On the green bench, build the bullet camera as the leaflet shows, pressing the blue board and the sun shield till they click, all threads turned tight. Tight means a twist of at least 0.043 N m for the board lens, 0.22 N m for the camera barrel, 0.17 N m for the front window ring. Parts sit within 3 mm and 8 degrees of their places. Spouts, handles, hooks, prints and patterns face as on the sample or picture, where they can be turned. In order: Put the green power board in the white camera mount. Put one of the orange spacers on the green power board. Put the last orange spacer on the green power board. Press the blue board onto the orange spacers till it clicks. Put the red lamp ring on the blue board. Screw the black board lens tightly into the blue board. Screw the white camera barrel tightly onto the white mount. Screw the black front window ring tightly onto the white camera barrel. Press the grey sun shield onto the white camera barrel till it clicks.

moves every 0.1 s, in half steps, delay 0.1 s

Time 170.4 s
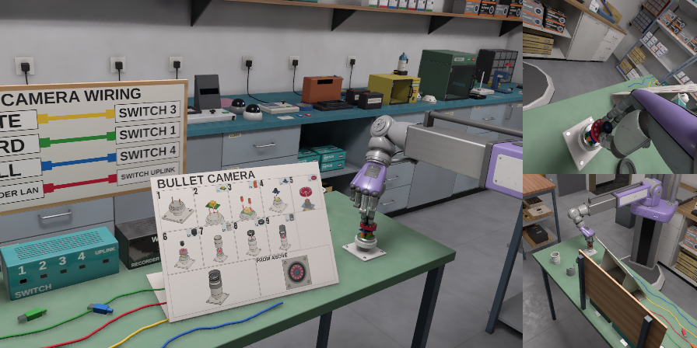C520 R580626523501600500445500416014t515533622i524563623m506561623r492529571l484530561e602574528

R501500498500564503500t502513496i499493499r500499496l500500498
R501500498499534502500t502514495m500492496r500499496
R501500498500514500500m499492497r500500496l500501499
Rl500501499
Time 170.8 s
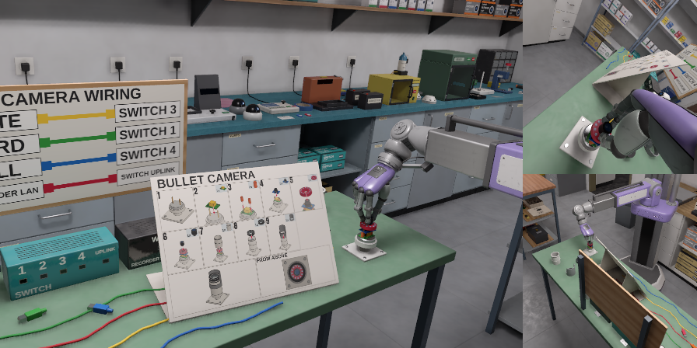C520 R580626523500600499418499443013t514533622i524562623m507561623r492528567l483530558e612574521

Rr500500497l500501499
Rt502512496i499495499m500494497r500500497
R500500500500516500500t502514495i499494499m500493497
R500500500500536500500
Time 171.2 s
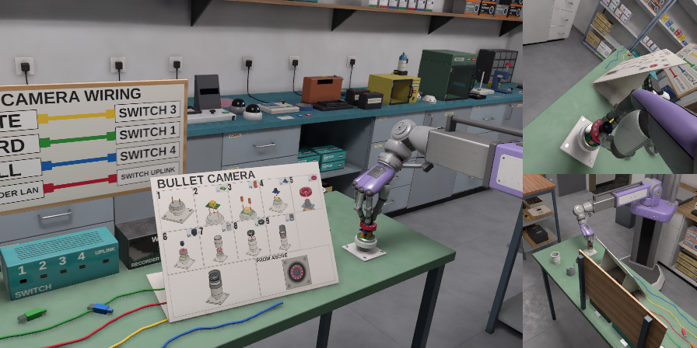C520 R580626523500600500418500443013t514533622i524562623m506561623r492528564l483531557e612574520

R503500500502570501500t502512496i499495499m500494498
R503500500502596501500t502514495i498494498m500493497
R503500500502600501500
R501500498500580500500
